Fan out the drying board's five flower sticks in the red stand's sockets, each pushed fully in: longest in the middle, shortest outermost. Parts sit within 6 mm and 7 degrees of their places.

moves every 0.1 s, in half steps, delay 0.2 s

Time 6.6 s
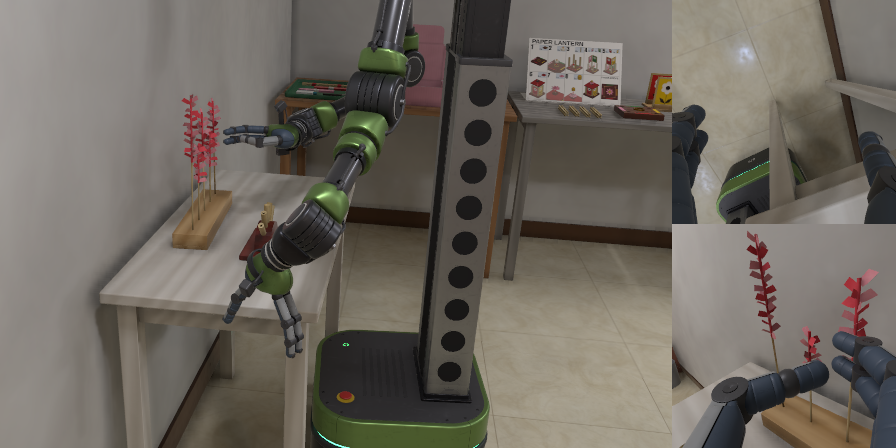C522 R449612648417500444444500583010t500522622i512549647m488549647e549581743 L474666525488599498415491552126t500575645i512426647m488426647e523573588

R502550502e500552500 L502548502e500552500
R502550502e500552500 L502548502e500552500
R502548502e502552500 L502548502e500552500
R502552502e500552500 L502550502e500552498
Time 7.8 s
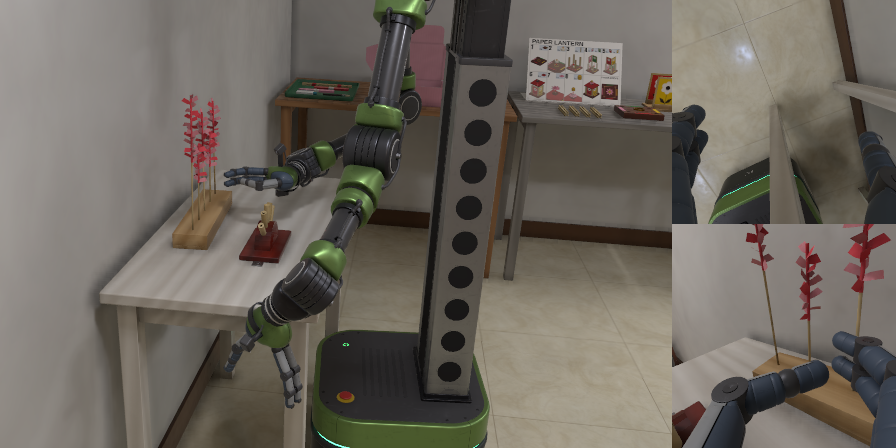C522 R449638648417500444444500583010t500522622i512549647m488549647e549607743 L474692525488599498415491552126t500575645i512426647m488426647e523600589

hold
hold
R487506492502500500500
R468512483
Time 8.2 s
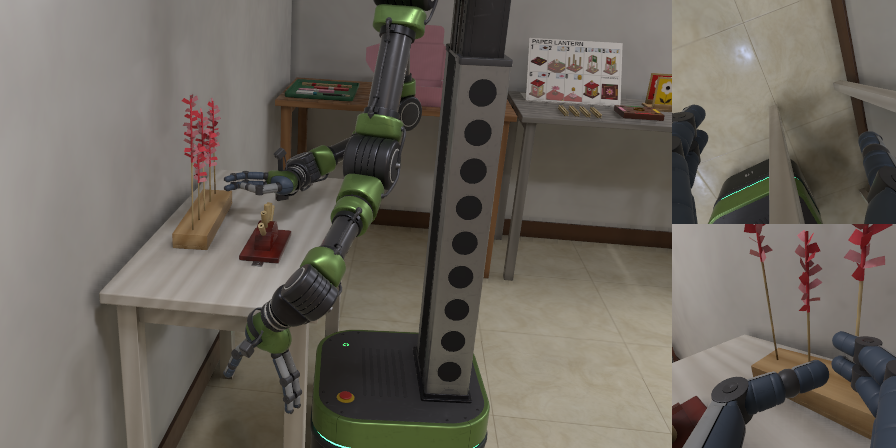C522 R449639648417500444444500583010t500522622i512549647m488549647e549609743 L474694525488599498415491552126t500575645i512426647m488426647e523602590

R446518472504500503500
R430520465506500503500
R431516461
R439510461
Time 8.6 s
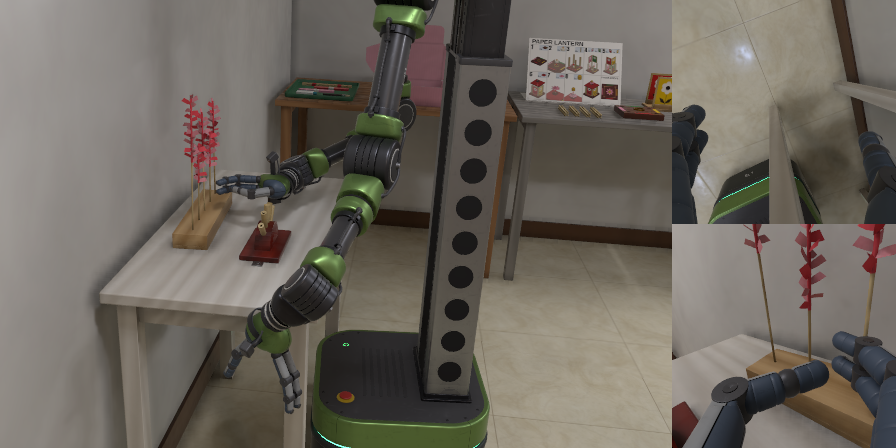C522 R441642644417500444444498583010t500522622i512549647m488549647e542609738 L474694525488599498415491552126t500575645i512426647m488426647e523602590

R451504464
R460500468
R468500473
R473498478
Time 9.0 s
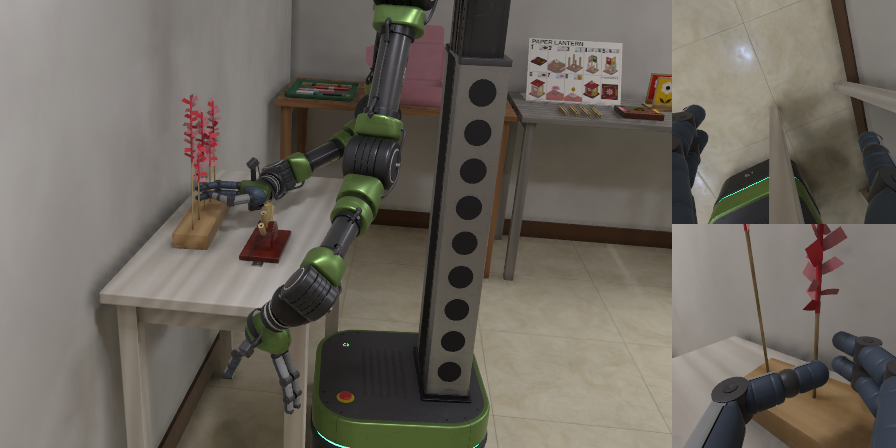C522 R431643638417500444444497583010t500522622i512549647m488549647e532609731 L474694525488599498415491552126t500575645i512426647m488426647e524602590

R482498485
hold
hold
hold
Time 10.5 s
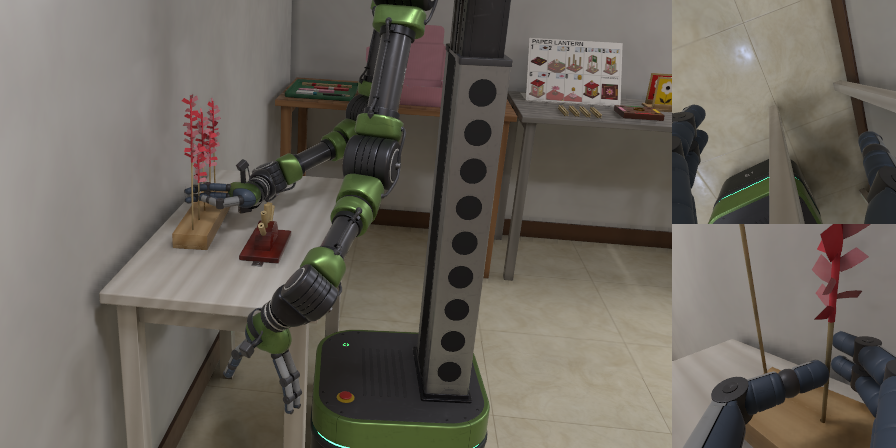C522 R428644634417501444444497583003t500522622i512543647m488543647e528609727 L474694525488599498415491552126t500575645i512426647m488426647e524602590

Ri500485498m500485498
Ri500487498m500487498
Ri500488499m500488499
Rt500501499i500488498m500488498
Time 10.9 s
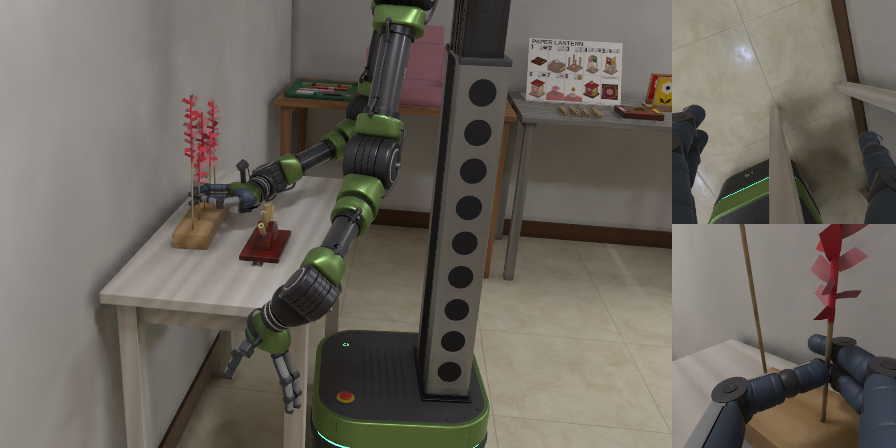C522 R428644634417501444444497583000t500522622i512525646m488525646e528609727 L474694525488599498415491552126t500575645i512426647m488426647e524602590

Rt500502499i500487497m500487497
Rt500503498i500487496m500486496
Rt500504497m500487496
Rt500506496m500488496
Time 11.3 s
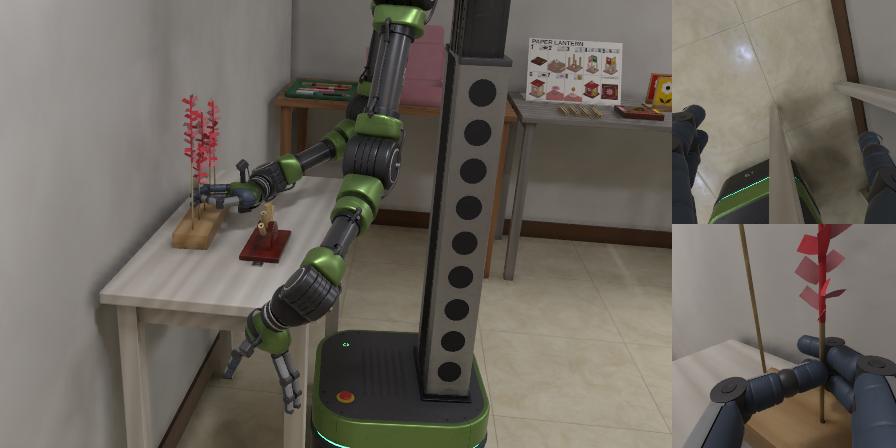C522 R427644635417501444444497583000t500521622i512519646m488520646e528609727 L474694525488599498415491552126t500575645i512426647m488426647e524602590

Rt500507496
hold
R502492502
R502482502
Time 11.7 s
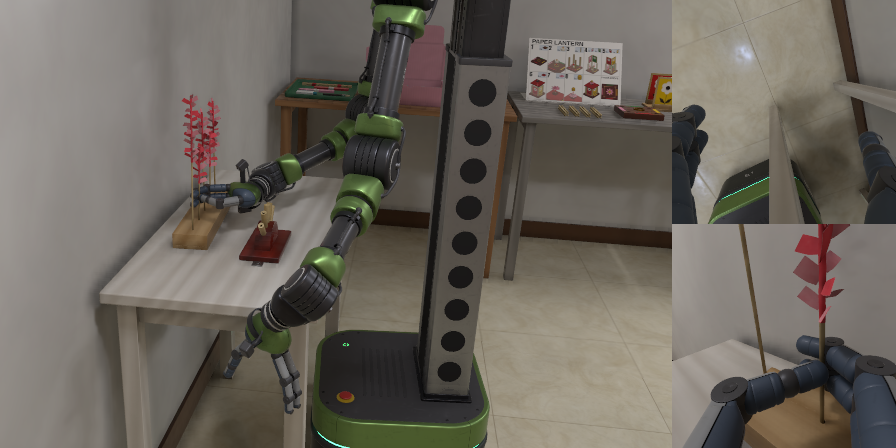C522 R427644634418501443443497582000t500523622i512519645m488520646e528609727 L474694525488599498415491552126t500575645i512426647m488426647e524602590

R502468502t500499500
R502458500
R502454500t500498500
R502456500t500501500
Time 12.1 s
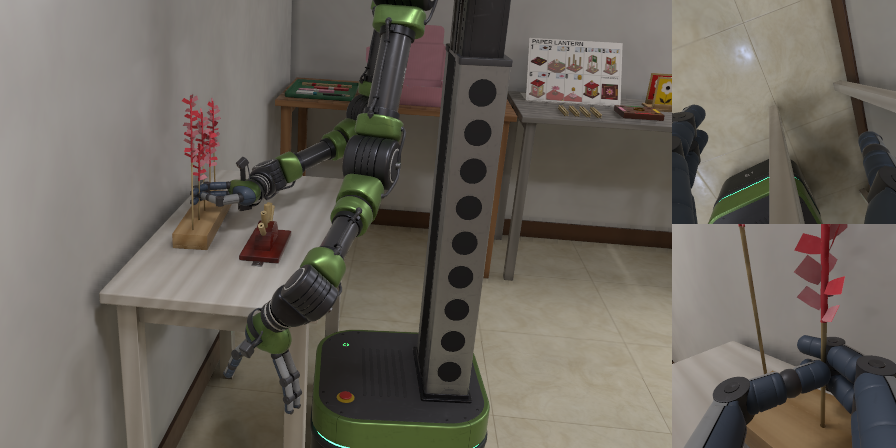C522 R428640634417501444444497582000t500522622i512519645m488520646e529609728 L474694525488599498415491552126t500575645i512426647m488426647e524602590

R502468500t500502500
R502482502t500505500m500491497
R502492502
hold
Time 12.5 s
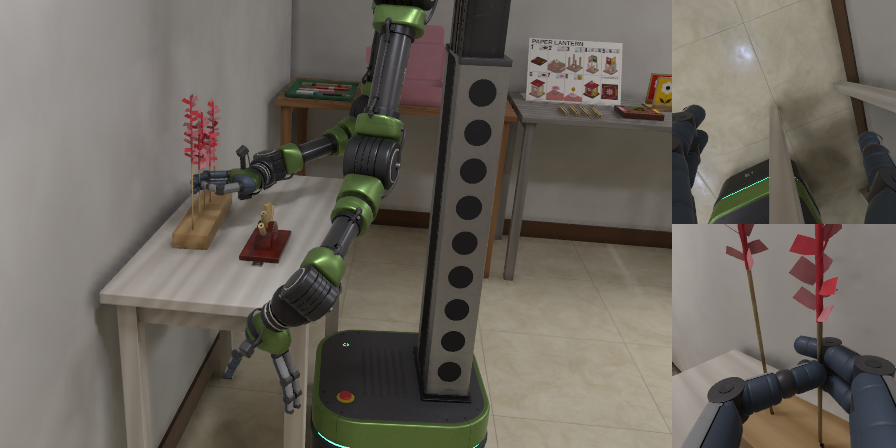C522 R428634634417501444444497583000t500521622i512517645m488518645e531609730 L474694525488599498415491552126t500575645i512426647m488426647e524602590

hold
R520496501504500501500t500501500
R541492498510498499500
R565488487516494498500t500501499
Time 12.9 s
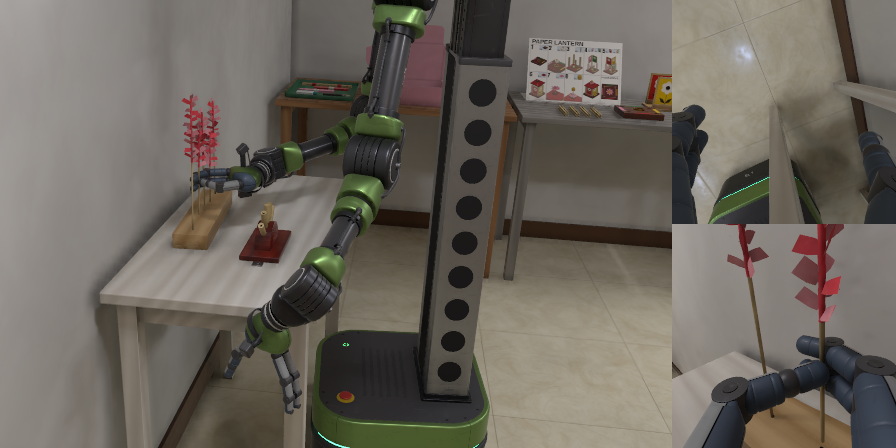C522 R428634634417501444444497583000t500522622i512519645m488520645e531609730 L474694525488599498415491552126t500575645i512426647m488426647e524602590

R575486475521492497500t500502499
R573486458525492498500t500503499
R565488443529492496500t500504500
R555488429531490495500
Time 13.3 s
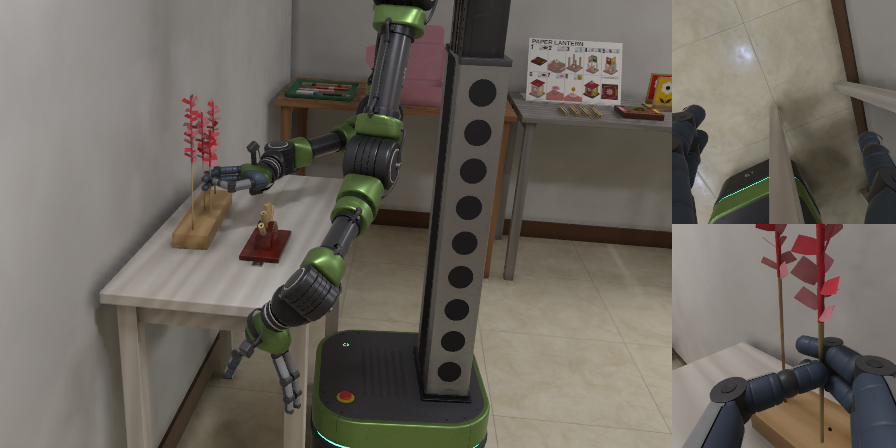C522 R438632631419507441441489580000t500522622i512518645m488519645e537610734 L474694525488599498415491552126t500575645i512426647m488426647e524602590

R551488419533490493500
R550490408536490491500
R551490400540492490500
R554490395542494490500
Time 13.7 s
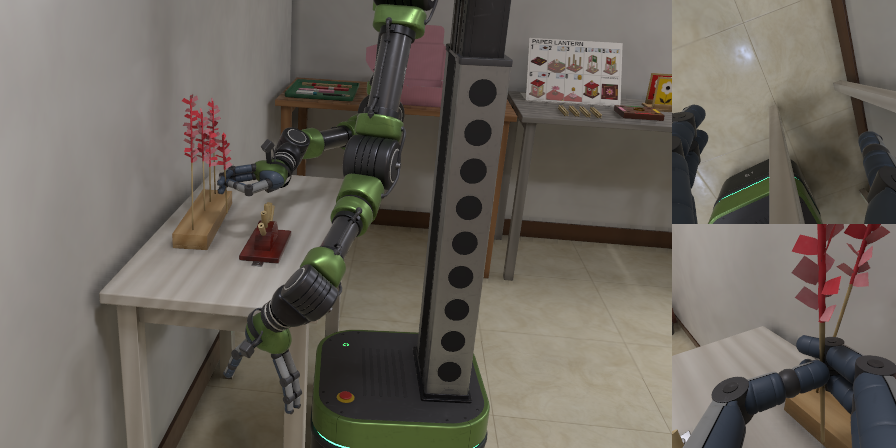C522 R448631619423521440436477573000t500523622i512519645m488520645e534609730 L474694525488599498415491552126t500575645i512426647m488426647e523602590

R556490393542494490500
R560496398542496490500
R561502404540496490500
R556506425532498491500
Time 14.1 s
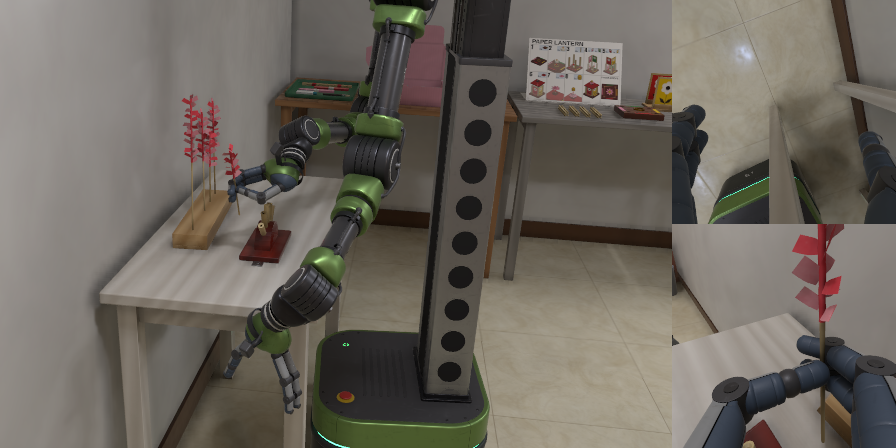C522 R457630600427539444432464564000t500523622i512519645m488520645e528607716 L474694525488599498415491552126t500575645i512426647m488426647e524602590

R546510446523498493500
R530508472515498496500
hold
hold
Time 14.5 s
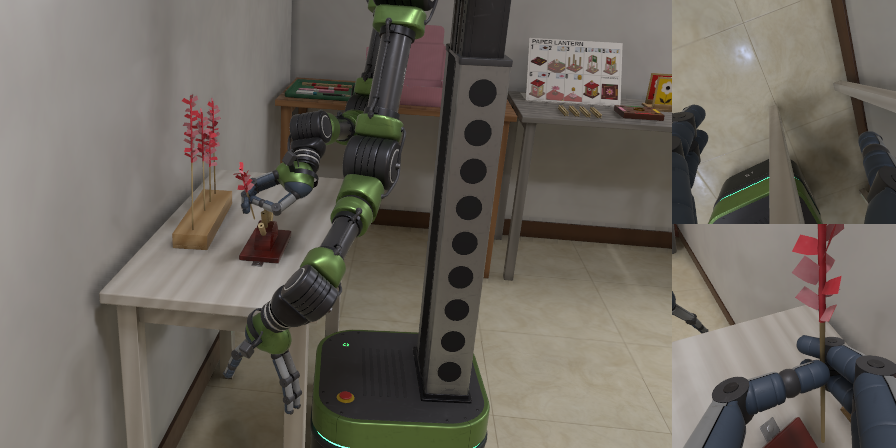C522 R466632588430552451429457556000t500523622i512519645m488520646e525603704 L474694525488599498415491552126t500575645i512426647m488426647e524602590

hold
R503506507498500500500
R504512513
R506516517
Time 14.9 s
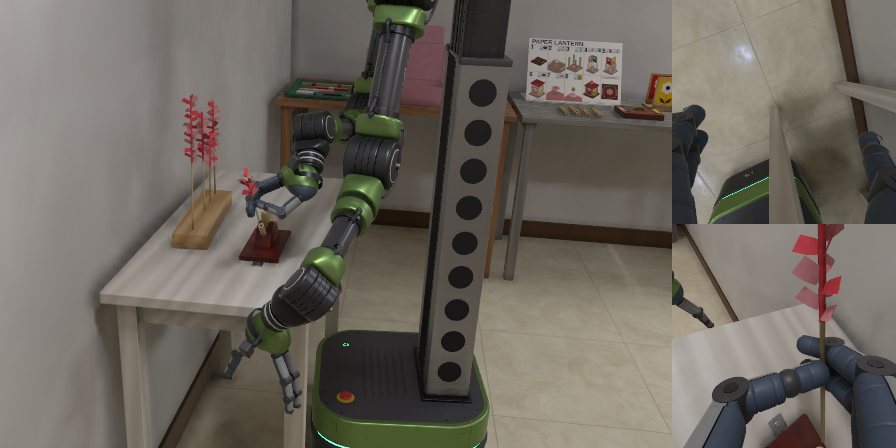C522 R467632587431554452428456554000t500523622i512519645m488520646e525603703 L474694525488599498415491552126t500575645i512426647m488426647e524602590

R503514519498500500500
R504514517
R504514517
R504516517
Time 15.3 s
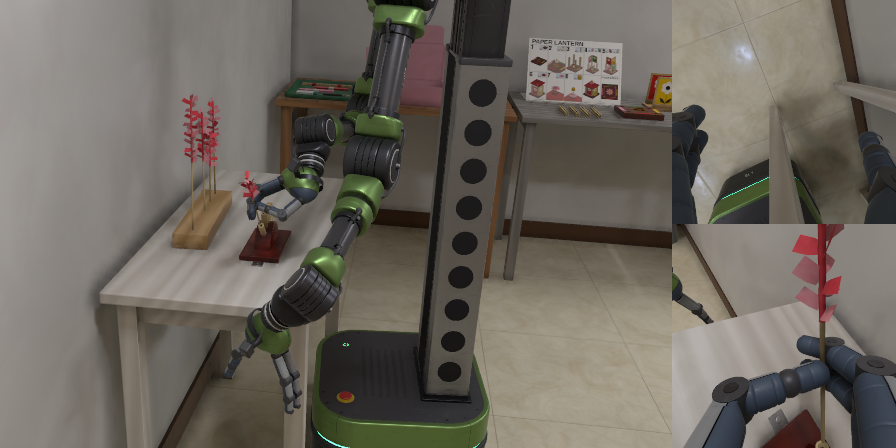C522 R467635589431553451428456555000t500523622i512519645m488520646e526604706 L474694525488599498415491552126t500575645i512426647m488426647e524602590

R503518521
R504524525
R504526527
R504524527
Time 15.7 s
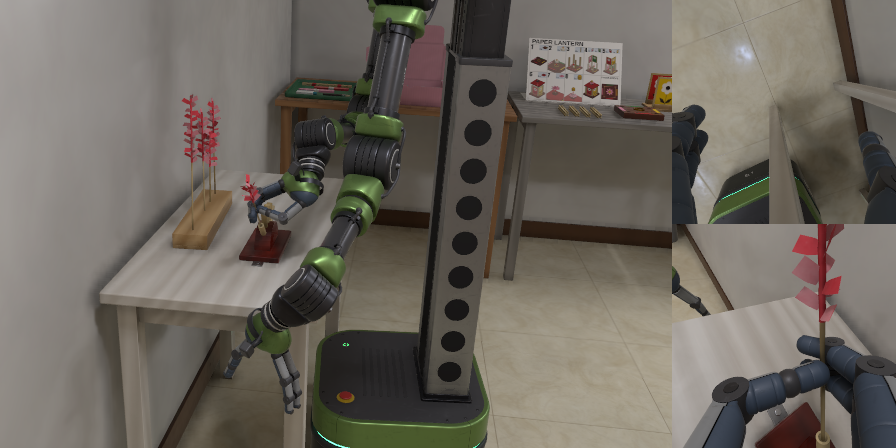C522 R467638592431553451428457555000t500523622i512519645m488520646e527605709 L474694525488599498415491552126t500575645i512426647m488426647e524602590

R505522523
R503518519
R502512514
R502506510
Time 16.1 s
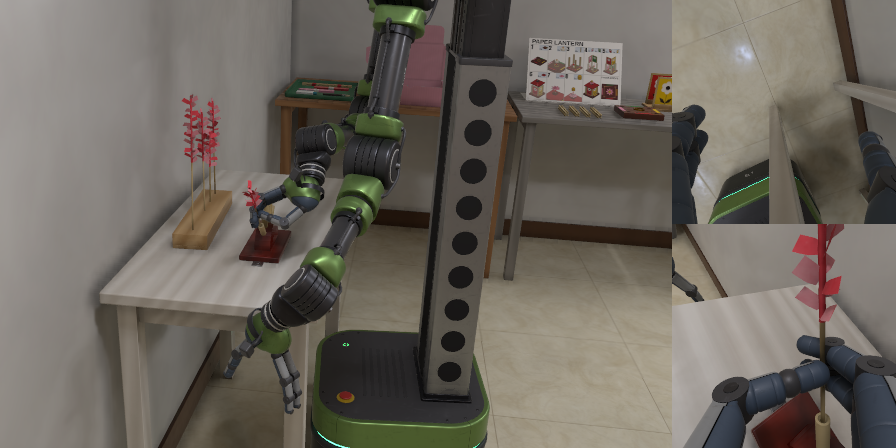C522 R468642596431553451428457555000t500523622i512519645m488520646e528606713 L474694525488599498415491552126t500575645i512426647m488426647e524602590

hold
hold
Rt500500499i500509500m500510500
Ri500514502m500514502
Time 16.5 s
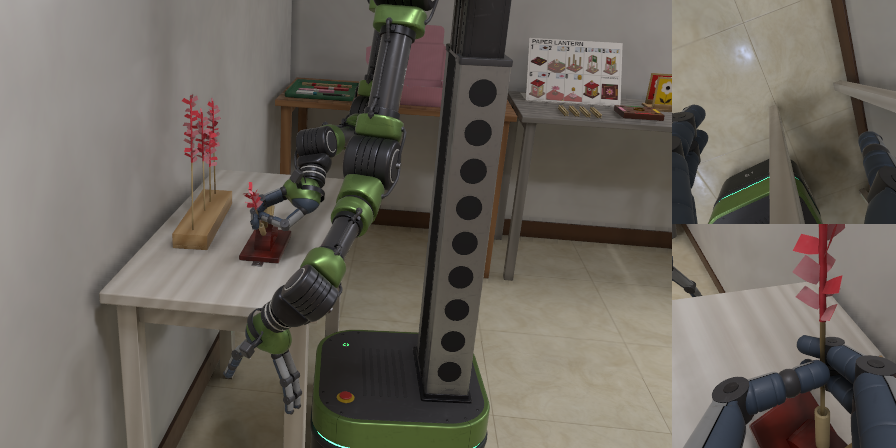C522 R468643597431553451428456554000t500523622i512519646m488520646e529607713 L474694525488599498415491552126t500575645i512426647m488426647e524602590

Ri500516503m500516503
Rt500499501i500517502m500517502
Ri500514500m500513500
Rt500500501i500511498m500510498
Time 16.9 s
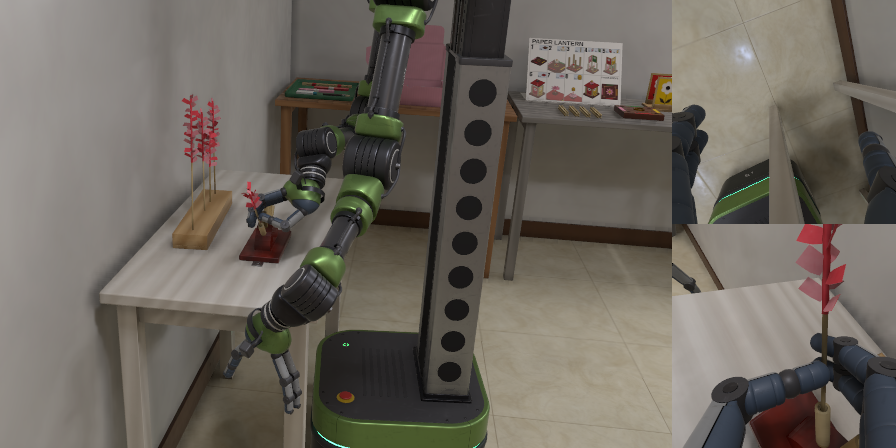C522 R468644598431553451428457555000t500522621i512536648m488536648e529607714 L474694525488599498415491552126t500575645i512426647m488426647e524602590

Ri500509498m500509498
hold
Rt500501499
hold
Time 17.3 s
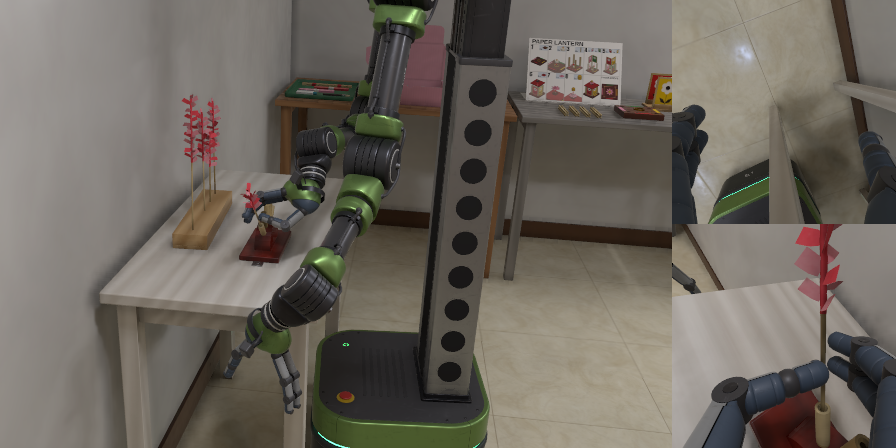C522 R468644598431553451428457555008t500522622i512547646m488548646e529607714 L474694525488599498415491552126t500575645i512426647m488426647e524602590

hold
hold
R515488510
R529478523
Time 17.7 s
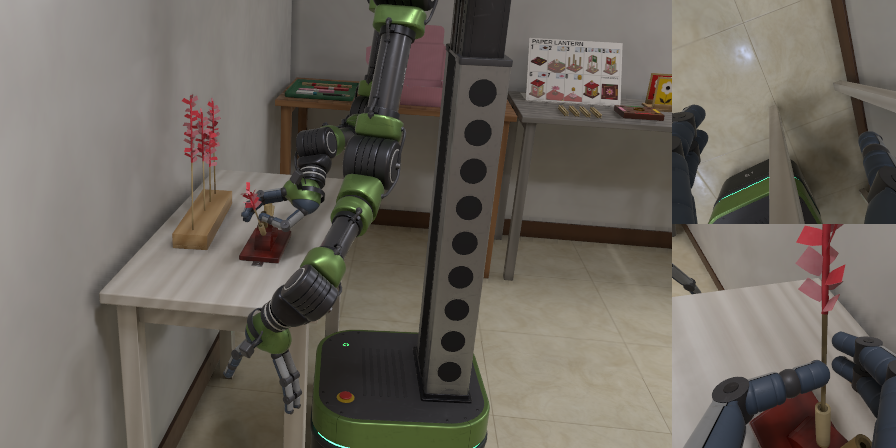C522 R468644598431553451428457555009t500523622i512549646m488549646e529607714 L474694525488599498415491552126t500575645i512426647m488426647e524602590

R537466536498500500500
R531462549494502501500
R507464564485504504500
R480472580475508506500
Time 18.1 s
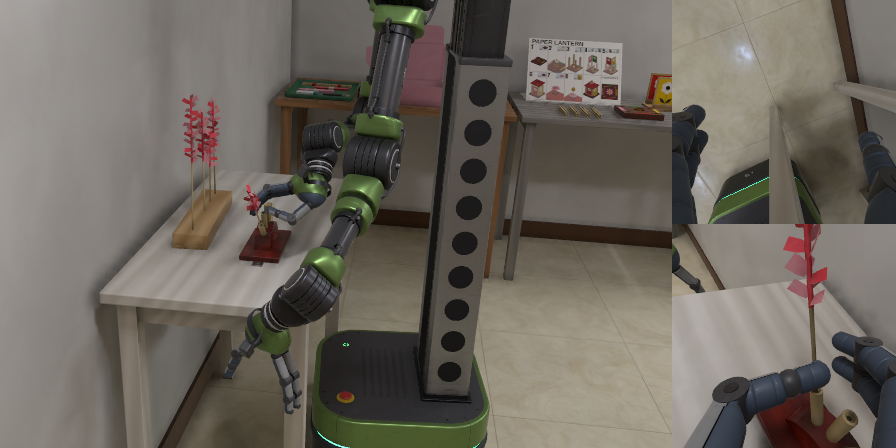C522 R473639602431553451428457555008t500523621i512549646m488549646e532608719 L474694525488599498415491552126t500575645i512426647m488426647e524602590

R453478596467510507500
R437482608460512508500
R427486612458514510500
R425492610458516512500
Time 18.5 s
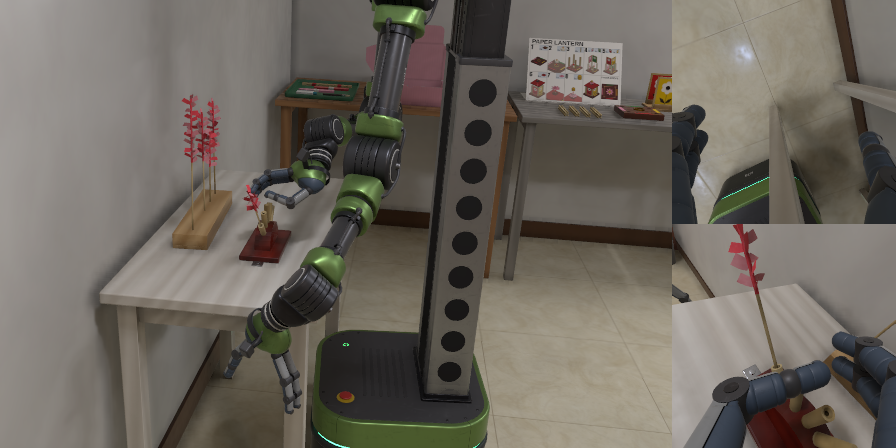C522 R467635617427542446432466565008t500523621i512549646m488549646e538610734 L474694525488599498415491552126t500575645i512426647m488426647e524602590

R428502601460518512500
R434512591464518511500
R440520580468518509500
R447522573472518510500
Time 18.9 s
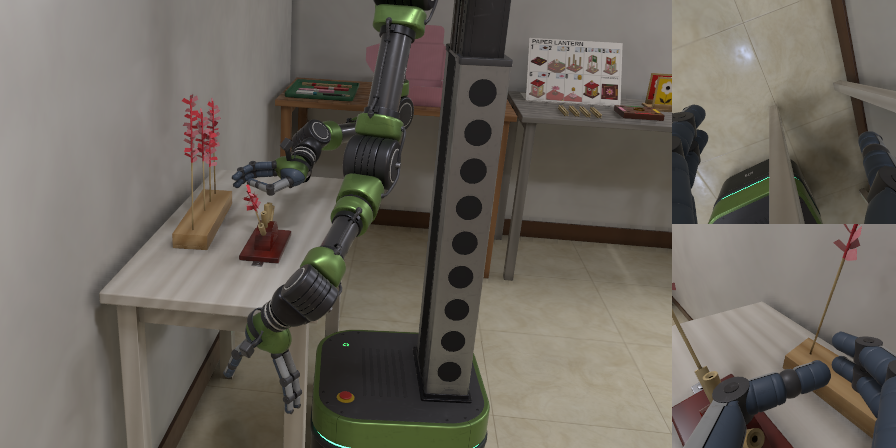C522 R454634634420524445441479578008t500523621i512549646m488549646e545609743 L474694525488599498415491552126t500575645i512426647m488426647e523602590

R452526566474518510500
R454526562474518508500
R455528560474516508500
R457526556474516508500
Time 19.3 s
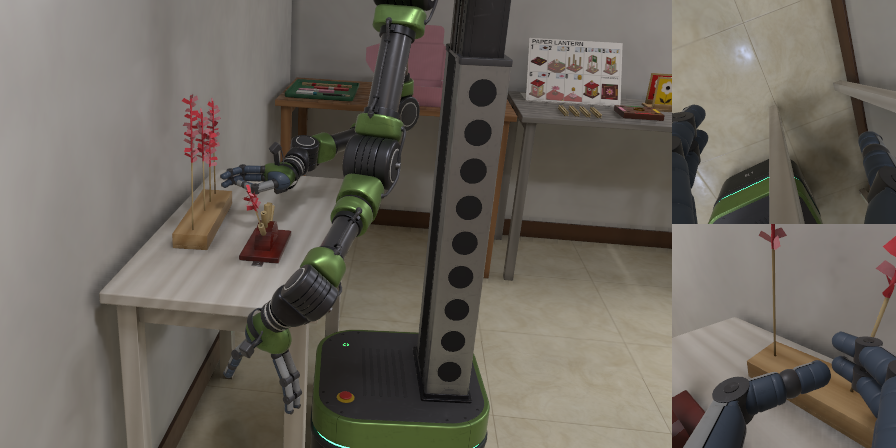C522 R445638646414512451450489586008t500523621i512549646m488549646e548609743 L474694525488599498415491552126t500575645i512426647m488426647e523602590

R462524549478514509500
R472518540483512508500
R482510526489508504500
hold
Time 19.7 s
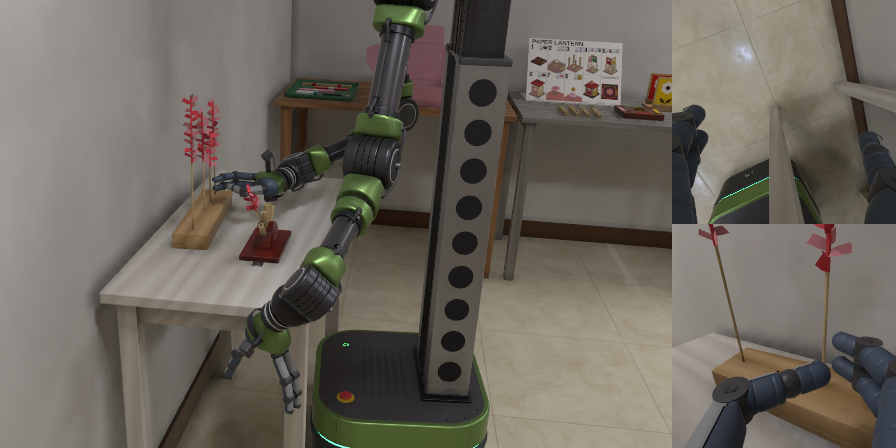C522 R438643655410502457457498590008t500523621i512549646m488549646e546609741 L474694525488599498415491552126t500575645i512426647m488426647e523602590

hold
hold
hold
R489498490502500500500
R475498480506500503500
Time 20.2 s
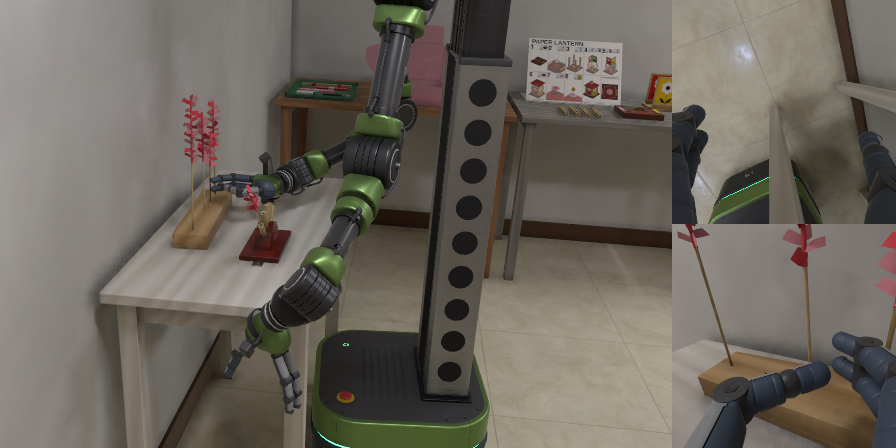C522 R437643656409500459459500591008t500523621i512549646m488549646e546609740 L474694525488599498415491552126t500575645i512426647m488426647e523602590

R464498472
R459500474
R461500478502502500500
R466498483
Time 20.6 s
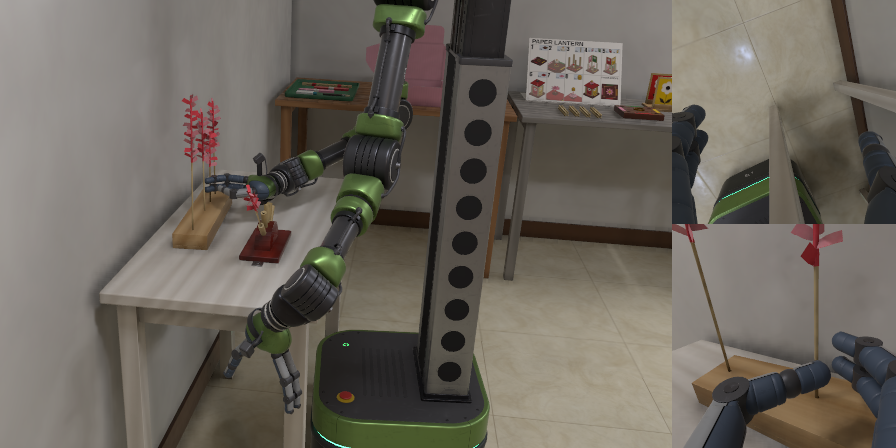C522 R432643652409500459459497591008t500523621i512549646m488549646e541610737 L474694525488599498415491552126t500575645i512426647m488426647e523602590

R479498491
R490498497
hold
hold
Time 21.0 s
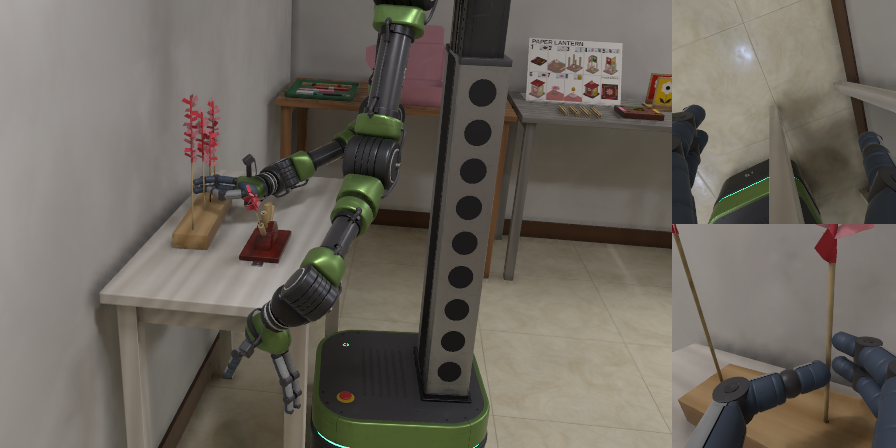C522 R427643650409501459459497591008t500523621i512549646m488549646e536610734 L474694525488599498415491552126t500575645i512426647m488426647e524602590

hold
Ri500485500m500485500
Ri500490502m500490502
Ri500484499m500484499
Ri500485499m500485499
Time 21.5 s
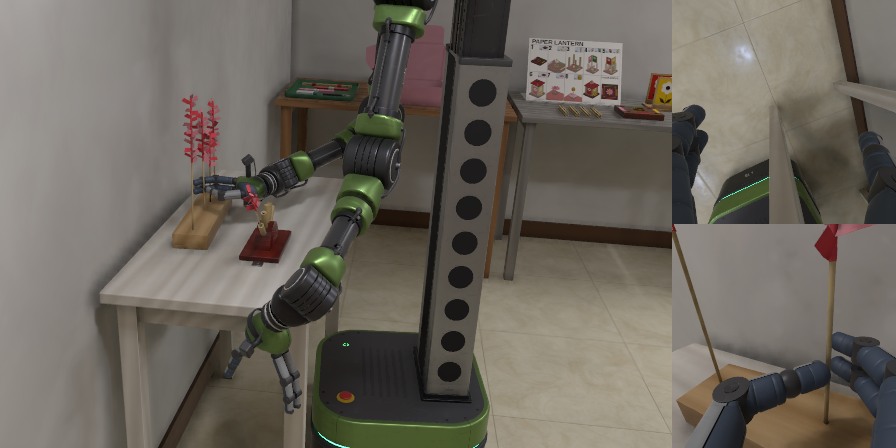C522 R427643650409501459459497591000t500523621i512540647m488541647e536610734 L474694525488599498415491552126t500575645i512426647m488426647e524602590

Ri500485498m500485498
Ri500487499m500487499
Ri500488499m500488499
Rt500499501i500488498m500488498
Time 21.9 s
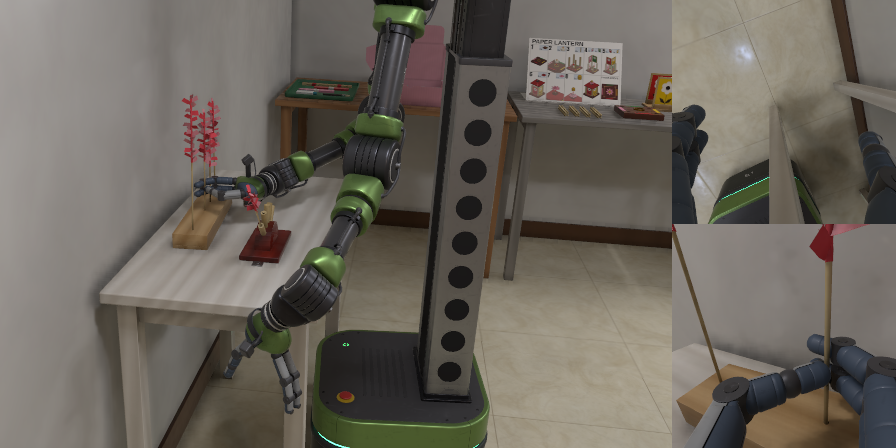C522 R427643650409501460460497591000t500523621i512525646m488526646e536610734 L474694525488599498415491552126t500575645i512426647m488426647e524602590

Ri500487497m500487497
Ri500487497m500488497
Rt500500501
Rt500501501i500490497
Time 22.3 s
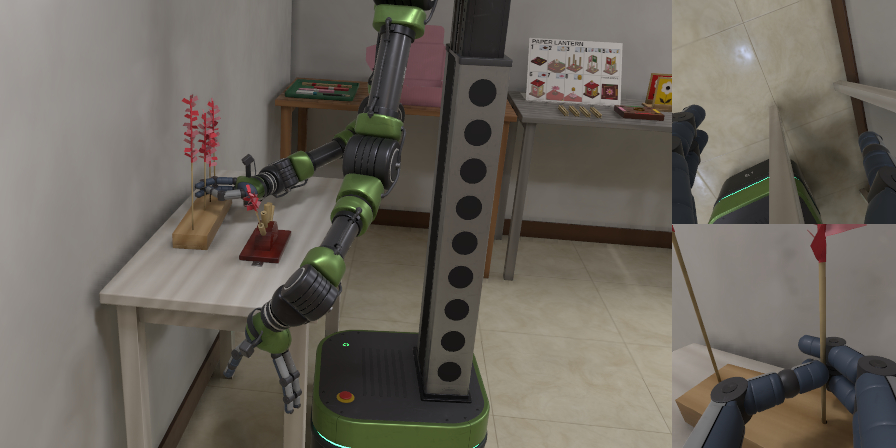C522 R427643650409501460460497591000t500521622i512520645m488521646e536610734 L474694525488599498415491552126t500575645i512426647m488426647e523602590

Rt500503501
hold
hold
R502488502t500501499
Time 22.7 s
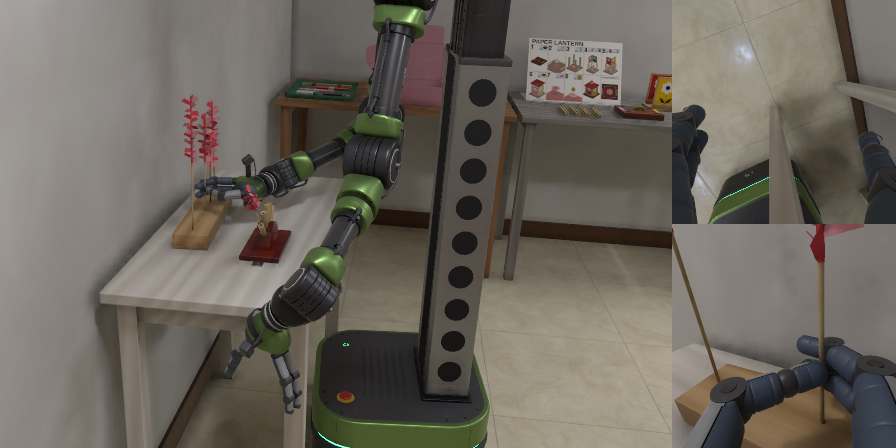C522 R427643650409501459459497591000t500522622i512520646m488521646e536610734 L474694525488599498415491552126t500575645i512426647m488426647e523602590

R502476502
R502462500t500502498
R502454500
R502456500t500504498
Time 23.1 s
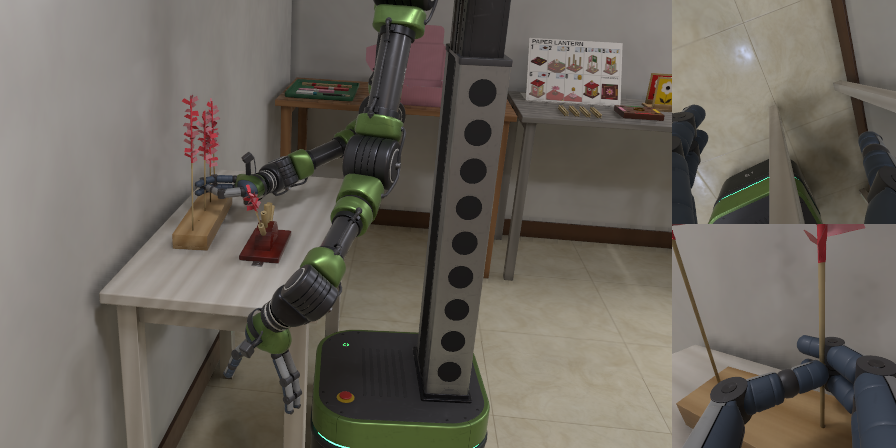C522 R427640650409501460460497591000t500522622i512519645m488520646e537610734 L474694525488599498415491552126t500575645i512426647m488426647e523602590

R502462500t500504499
R502474500
hold
R502494502
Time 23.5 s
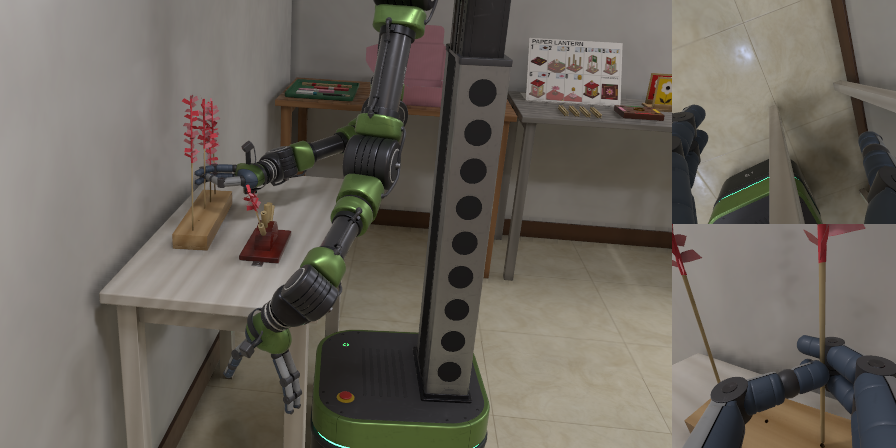C522 R427634649409501460460497591000t500522622i512520645m488520646e539610736 L474694525488599498415491552126t500575645i512426647m488426647e524602590

hold
hold
R514494488502494500500
R529488470506488499500
R550480447511482496500
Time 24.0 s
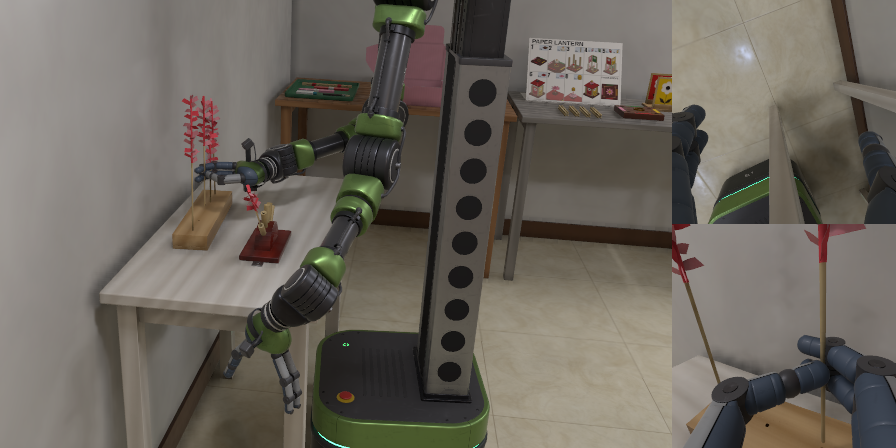C522 R427633649409501459459497591000t500523622i512520646m488521646e539610736 L474694525488599498415491552126t500575645i512426647m488426647e523602590

R567474431515476494500
R579468419517472492500
R584466411517470492500
R585464407520468491500
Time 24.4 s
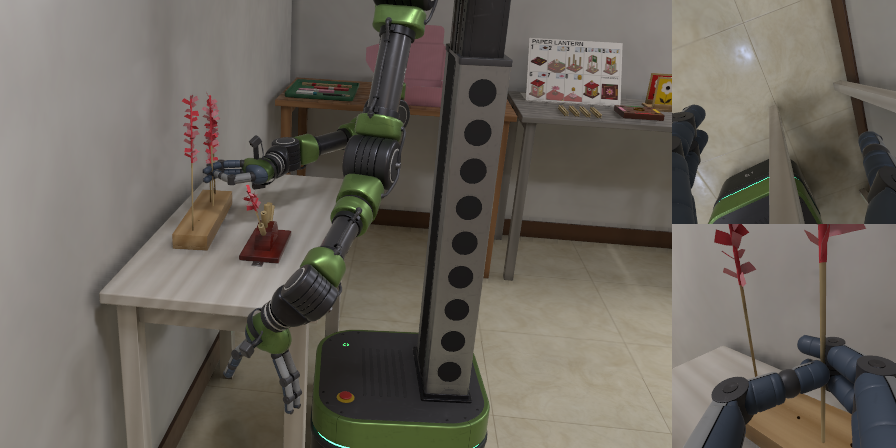C522 R437630638415507448448491585000t500523622i512520646m488521646e540610737 L474694525488599498415491552126t500575645i512426647m488426647e524602590

R585464405520468491500
R585464403522468489500
R585464403522470489500
R583468407520470489500
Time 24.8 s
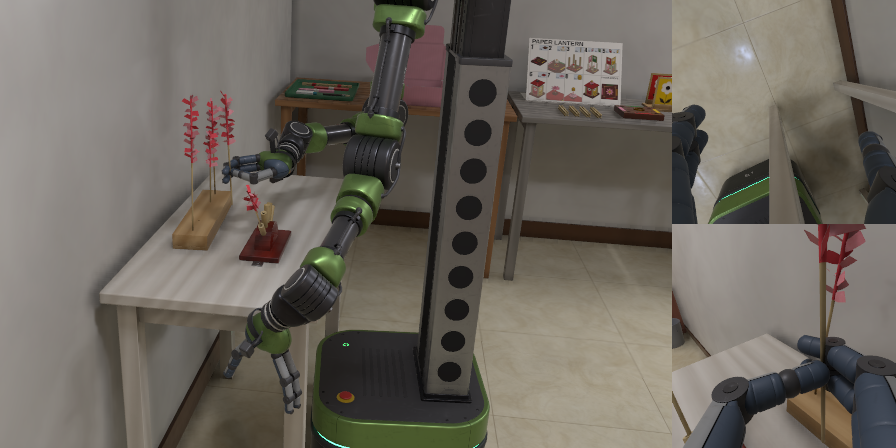C522 R452624621426518435432485572000t500523622i512520646m488521646e538610735 L474694525488599498415491552126t500575645i512426647m488426647e523602590

R581474415518472490500
R569484431515478492500
R556490450511484494500
R535498471507490495500
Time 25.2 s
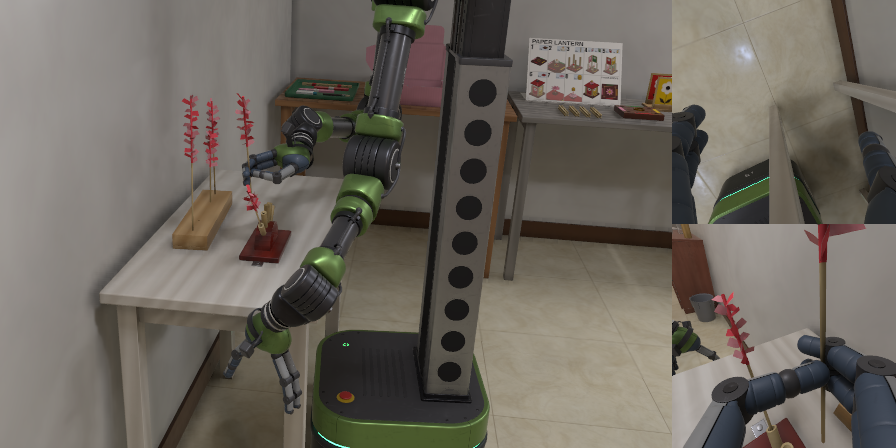C522 R465620606439530427421482559000t500523622i512520646m488521646e534609728 L474694525488599498415491552126t500575645i512426647m488426647e523602590

hold
hold
hold
hold
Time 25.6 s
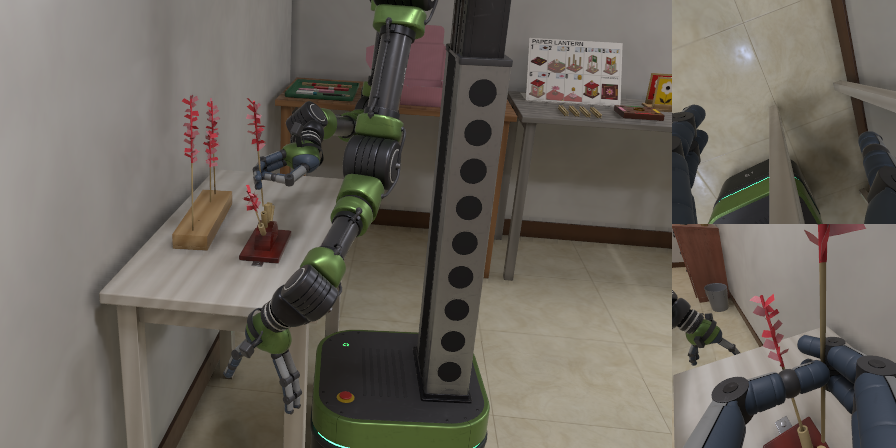C522 R470620602443533425418482555000t500523622i512520646m488521646e533609726 L474694525488599498415491552126t500575645i512426647m488426647e524602590

hold
hold
R502496500
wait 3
R501506506
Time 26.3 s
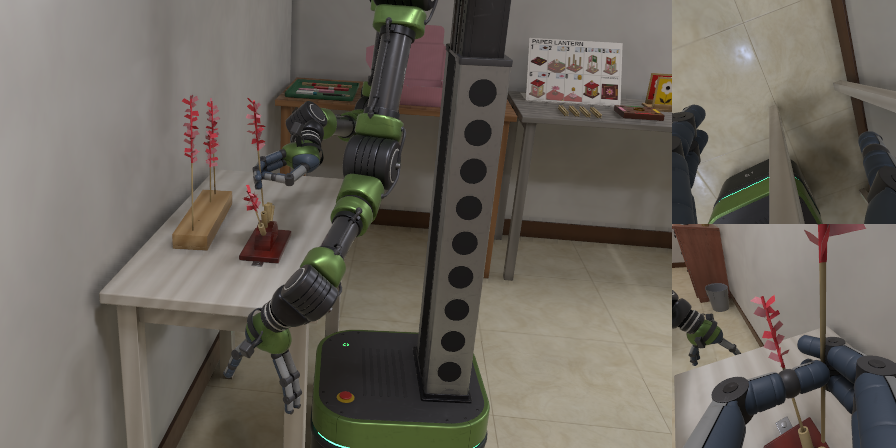C522 R470620601443533425418482555000t500523622i512520646m488521646e532609726 L474694525488599498415491552126t500575645i512426647m488426647e524602590

R501516510500500502500
R502520512
R502520510
R503518509
R503518509
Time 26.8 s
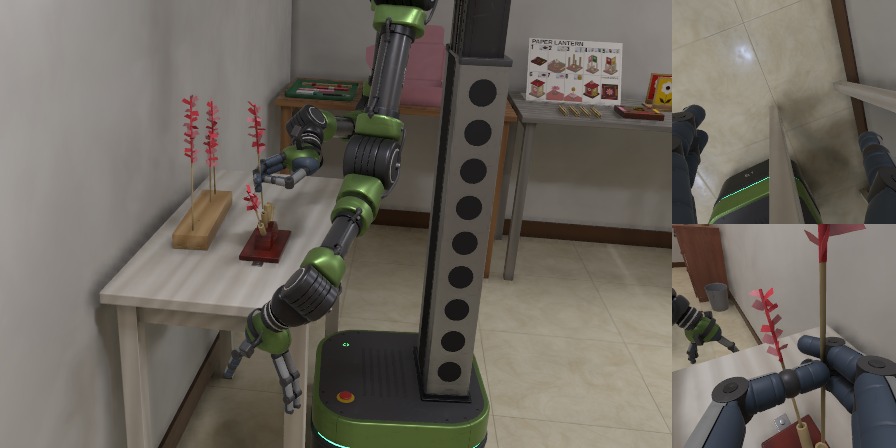C522 R470622603442533425418482555000t500523622i512520646m488521646e533609727 L474694525488599498415491552126t500575645i512426647m488426647e524602590

R502520510
R502524512
R502528514
R504532517
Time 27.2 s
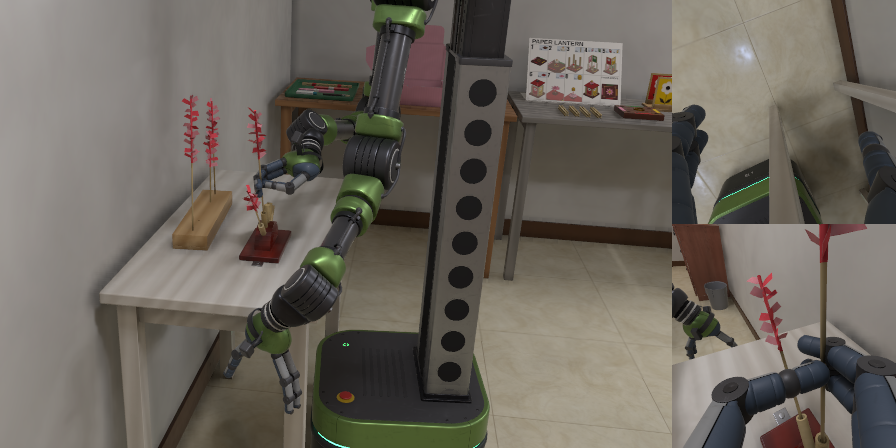C522 R470626604442533425418482555000t500523622i512520646m488521646e534609728 L474694525488599498415491552126t500575645i512426647m488426647e524602590

R504532517
R504528515
R502522510
R503516509
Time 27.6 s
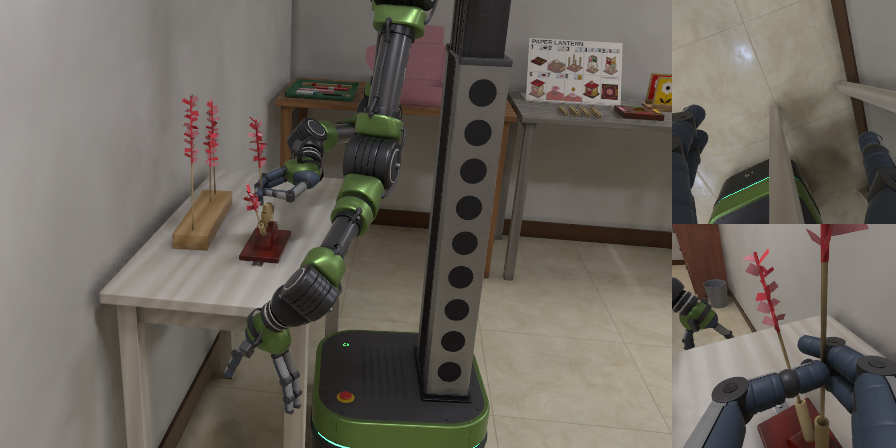C522 R470631607442533425418482555000t500523622i512520646m488521646e535609730 L474694525488599498415491552126t500575645i512426647m488426647e524602590

R501510506
hold
hold
hold
Rt500500501i500511501m500512501
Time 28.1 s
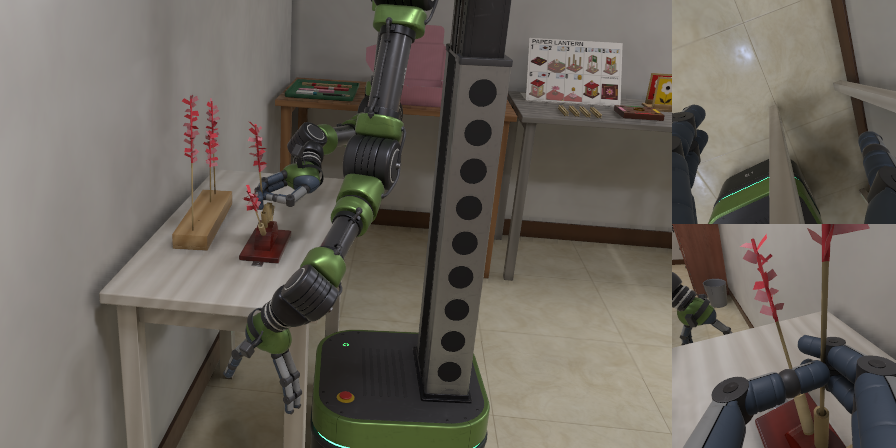C522 R470633607442532425418481555000t500523622i512520646m488521646e535609731 L474694525488599498415491552126t500575645i512426647m488426647e524602590

Ri500515503m500516503
Ri500516503m500517503
R502498502498500500500i500517501m500517501
Ri500512499m500512499
Rt500500499i500510498m500510498
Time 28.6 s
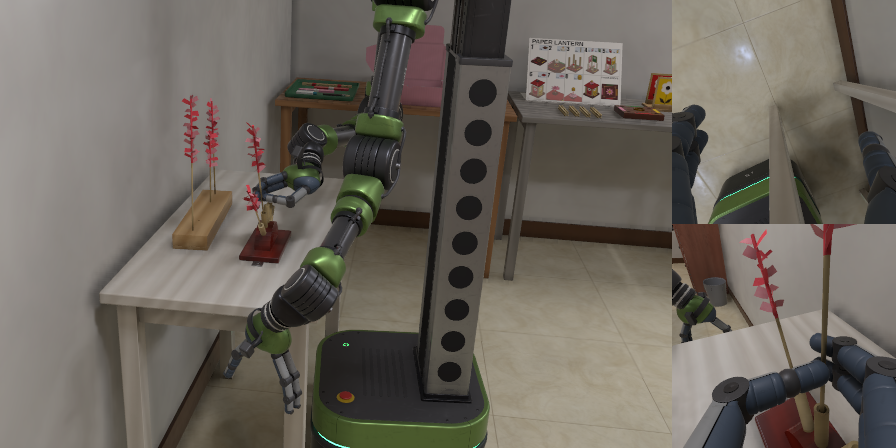C522 R470634608442533425418481555000t500522622i512535649m488536649e535610731 L474694525488599498415491552126t500575645i512426647m488426647e523602590

Rt500500498i500509498m500506498
Ri500506498
Rt500501498
hold
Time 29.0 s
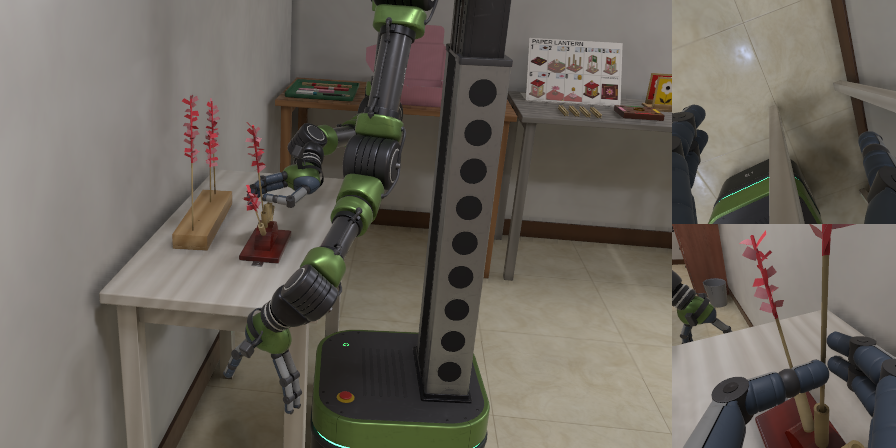C522 R470634608442533425418482555008t500522622i512547647m488547647e536609731 L474694525488599498415491552126t500575645i512426647m488426647e523602590

Rt500502499
Rt500502500
hold
Rt500502501
